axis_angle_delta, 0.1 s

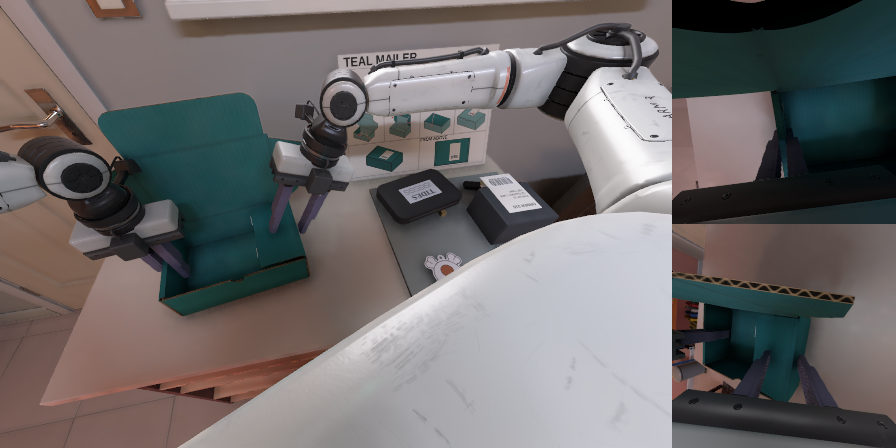R 445 -115 942, 9 42 -90, -19 -88 -43, 50. L 492 109 890, 1 0 -100, -20 -98 0, 9. Base. Head -31 52. Camera 132 -39 1332, 54 -32 -78, -51 -86 0

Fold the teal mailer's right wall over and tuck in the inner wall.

right position: 0.2 0.3 -1.5; rotation: -0.98 0.22 0.00 9.5
left position: 0.0 0.2 -1.1; rotation: 0.29 0.91 0.29 0.9; gripper: 0.0
base: 0.0 0.0 0.0
